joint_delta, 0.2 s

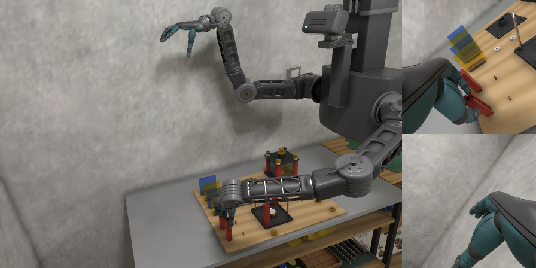R joints 89 13 -10 80 11 -94 8, 666 -286 709, 59 -6 -80, 80 -7 59, 96, tips 15 -12 123, 21 106 124, 4 106 125, -13 107 122. L joints 72 20 -80 51 109 -65 -69, 642 79 101, 1 0 -100, -1 100 0, 19, tips 15 -23 124, 15 -71 126, 6 -44 74, -10 -41 66. Torso joints 354. Base. Camera 936 878 830, -25 -88 -39, -94 32 -10

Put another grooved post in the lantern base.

L499497502494503497495499t500500500i500500500m500500500r500500499
